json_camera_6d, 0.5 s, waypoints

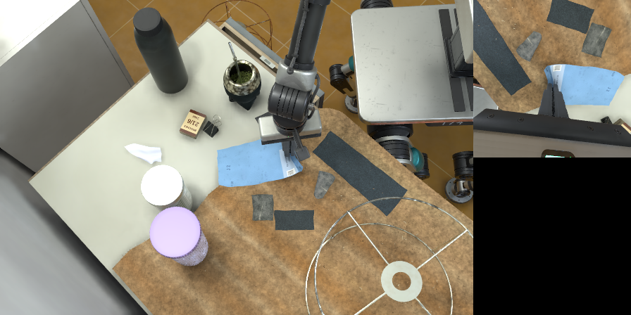R 126 -17 1259, 9 34 94, -99 14 4, 2. Camera 1209, -9 -34 -94
{"arm": {"position": [0.126, -0.017, 1.259], "rotation": [0.120, 0.931, -0.345, -0.989, 0.143, 0.042], "gripper": 0.002}}

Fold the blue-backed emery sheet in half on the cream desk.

{"arm": {"position": [0.142, -0.050, 1.161], "rotation": [0.103, 0.933, -0.344, -0.957, 0.187, 0.221], "gripper": 0.004}}
